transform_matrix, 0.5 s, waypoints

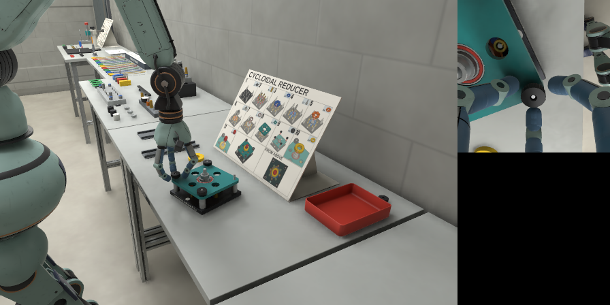R 320 -249 870, 0 0 -100, -58 81 0, 35, tips 0 -26 146, 22 13 147, -22 13 147. Base. Camera -131 -946 1305, 62 67 -42, 73 -68 0
matrix: -0.812 -0.584 -0.003 0.320 -0.584 0.812 0.003 -0.249 0.001 0.004 -1.000 0.870; gripper: 0.035; thumb: 0.000 -0.026 0.146; index: 0.022 0.013 0.147; middle: -0.022 0.013 0.147
base: 0.000 0.000 0.000

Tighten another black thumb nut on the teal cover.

matrix: -0.979 -0.205 -0.002 0.319 -0.205 0.979 0.004 -0.250 0.001 0.004 -1.000 0.870; gripper: 0.009; thumb: 0.000 -0.016 0.145; index: 0.011 0.006 0.144; middle: -0.010 0.006 0.144
